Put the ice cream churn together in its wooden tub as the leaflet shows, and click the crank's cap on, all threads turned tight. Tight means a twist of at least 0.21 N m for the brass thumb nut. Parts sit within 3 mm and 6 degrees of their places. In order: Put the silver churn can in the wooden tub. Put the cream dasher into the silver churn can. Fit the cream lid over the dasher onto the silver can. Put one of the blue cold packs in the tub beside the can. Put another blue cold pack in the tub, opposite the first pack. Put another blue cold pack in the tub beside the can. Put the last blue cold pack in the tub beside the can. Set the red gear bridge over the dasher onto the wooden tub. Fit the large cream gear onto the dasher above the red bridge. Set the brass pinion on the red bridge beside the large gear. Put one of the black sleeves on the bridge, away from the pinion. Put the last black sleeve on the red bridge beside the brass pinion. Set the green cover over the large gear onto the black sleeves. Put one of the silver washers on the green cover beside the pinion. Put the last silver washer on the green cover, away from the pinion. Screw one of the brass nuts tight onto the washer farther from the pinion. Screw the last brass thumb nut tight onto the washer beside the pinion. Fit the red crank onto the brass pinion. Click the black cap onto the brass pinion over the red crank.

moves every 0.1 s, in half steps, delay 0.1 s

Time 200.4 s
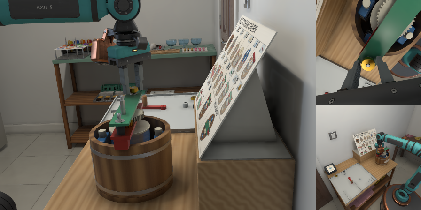C518 R479564478500600500432500426035

hold
R497498499500496500500
hold
hold
hold
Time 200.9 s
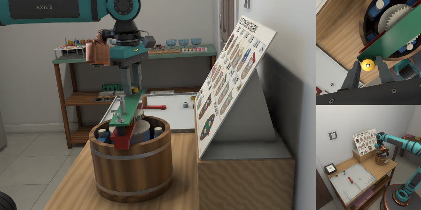C518 R479564478500600500446500416035

R498498501500520500465
R498498501500544500500
R497498499500580500500
R499498498500610500500
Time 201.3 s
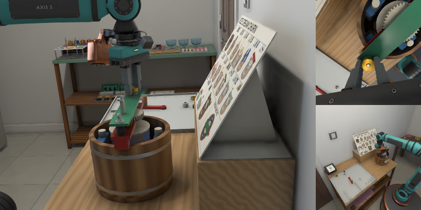C518 R479564478500600500435500424025

R499498498500630500500
R499496498500638500500
R497496499500640500500
R497496499500640500500
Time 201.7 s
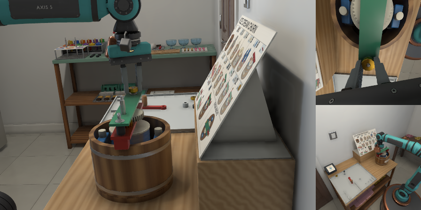C518 R479564478500600500401500487025

R497496499500640500500
R497496499500638500500
R496496498500638500500
R496496498500638500500
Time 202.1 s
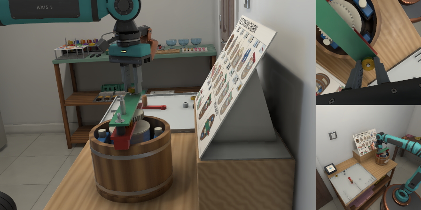C518 R479565478500600500422501562025

R496496498500640500500
R497496499500640500500
R497496499500640500500
R497496499502640499500
